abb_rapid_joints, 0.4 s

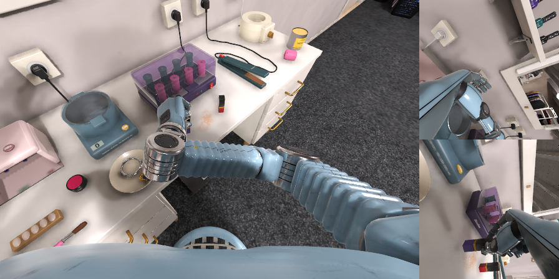R joints 50 11 -67 117 -20 -106 32, 474 82 82, 34 -48 -81, 89 45 10, 0, tips 17 72 126, 16 104 127, 7 69 66, -10 65 57, -22 62 51. L joints -34 43 57 142 62 -40 122, 394 422 318, 76 -64 11, -63 -69 36, 108, tips 16 -23 126, 25 -155 127, 7 -155 127, -11 -156 122, -28 -156 103. Torso joints 319. Camera 139 2 501, 53 1 -85, 1 -100 0
T_ROB_R: MoveAbsJ [50.4,11.0,-66.8,116.6,-19.9,-106.5,32.0], vmax, fine, tool0;
T_ROB_R: g_MoveTo 0.0;
T_ROB_R: Set_thumb [17.0,72.1,126.2];
T_ROB_R: Set_index [16.5,103.7,127.4];
T_ROB_R: Set_middle [7.1,68.7,66.3];
T_ROB_R: Set_ring [-9.8,64.8,57.2];
T_ROB_R: Set_little [-21.9,62.3,51.1];
T_ROB_L: MoveAbsJ [-33.7,43.3,56.8,142.1,61.9,-40.5,121.8], vmax, fine, tool0;
T_ROB_L: g_MoveTo 108.0;
T_ROB_L: Set_thumb [16.1,-22.8,126.3];
T_ROB_L: Set_index [24.9,-155.3,127.3];
T_ROB_L: Set_middle [6.5,-155.1,127.3];
T_ROB_L: Set_ring [-11.4,-155.8,122.4];
T_ROB_L: Set_little [-28.0,-155.7,103.1];
Set_torso [319.0];

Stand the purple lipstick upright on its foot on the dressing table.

T_ROB_R: MoveAbsJ [53.2,10.1,-71.6,113.1,-21.5,-108.8,29.9], vmax, fine, tool0;
T_ROB_R: Set_thumb [18.4,80.9,123.3];
T_ROB_R: Set_index [18.5,92.7,124.4];
T_ROB_R: Set_middle [7.1,68.6,66.1];
T_ROB_R: Set_ring [-10.0,65.1,56.9];
T_ROB_R: Set_little [-21.2,62.3,50.9];
T_ROB_L: MoveAbsJ [-33.7,43.2,56.7,142.0,61.9,-40.3,121.7], vmax, fine, tool0;
